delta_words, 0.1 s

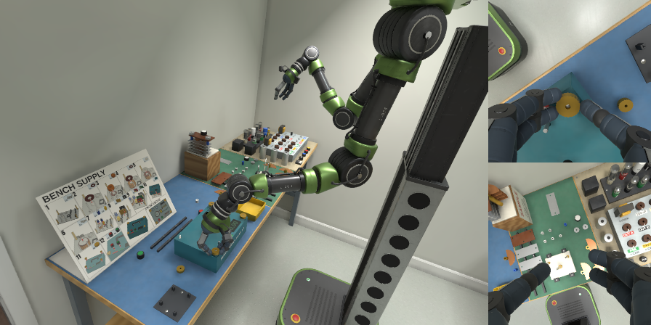R 210 313 1368, -32 93 20, 65 6 75, 42, tips 0 -30 145, 12 29 147, -12 29 146. L -34 659 644, 2 100 1, -91 2 -41, 21, tips 0 20 145, 12 -17 146, -12 -19 146. Base. Camera 1556, 4 46 89, 100 -9 0

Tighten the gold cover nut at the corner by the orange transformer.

R close 1t500500500i500500500m500500500 L right 0 open 6t500503500i500495500m500498500 B500500500
